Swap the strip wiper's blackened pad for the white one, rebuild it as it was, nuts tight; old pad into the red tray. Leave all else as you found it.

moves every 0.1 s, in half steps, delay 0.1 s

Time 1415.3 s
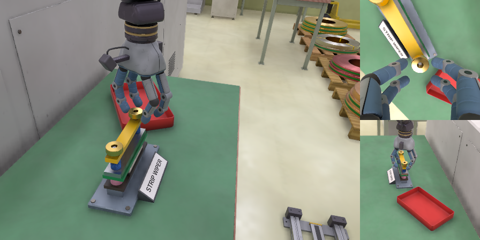C533 R487576379500600500436500577040t518472646i518528646m482528647r482472647e539456324

R506502483498616500500
R502500482498616500500
R500500482498616500500
R496500482500616500500
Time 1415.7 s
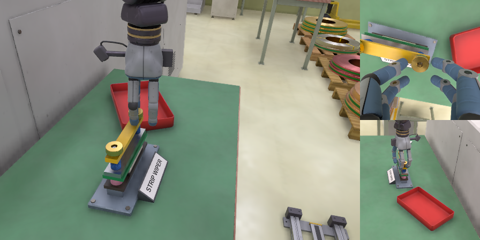C533 R488576376500600500501500600040t518472646i518528646m482528647r482472647e540455323

R492500485500616500500
R488500487498616500500
R485500490498616500500
R483500492498616498500
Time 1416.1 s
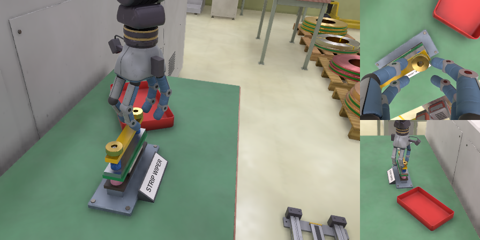C533 R486576372499600500580500560040t518472646i518528646m482528647r482472647e540455321

R483500494498616498500
R484502498498616500500
R484500502500616500500
R484500504500608500500
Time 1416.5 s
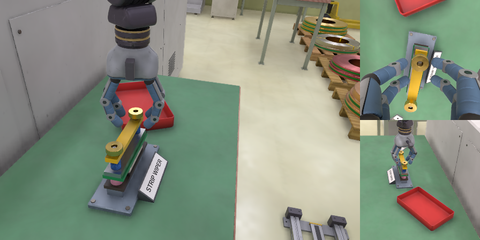C533 R483576371500600500599500483040t518472646i518528646m482528647r482472647e538456321

R488500503500570500500
R496500502500530500500
hold
hold
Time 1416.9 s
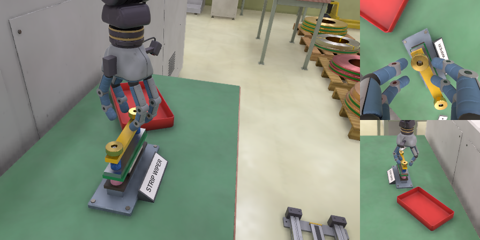C533 R481576372500600500583500444040t518472646i518528646m482528647r482472647e537456321

Rt500501500i500499500m500498500r500502500
Rt500505500i500495500m500495500r500505500
Rt500508500i500492500m500495500
Rt500505500i500495500m500495500r500505500
Rt500505500i500495500m500495500r500505500
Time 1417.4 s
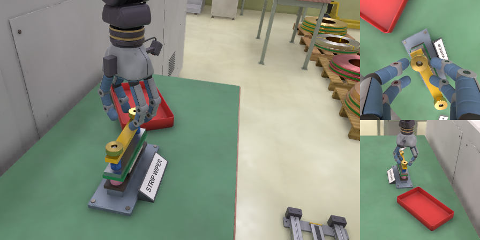C533 R481576372500600500583500444030t518477647i518523646m482523647r482476647e537456321

Rt500499500i500496500m500495500r500505500
Rt500503499i500496499m500497499r500503499
Rt500507498i500490497m500492497r500508497
Rt500512495i500485494m500487494r500513494
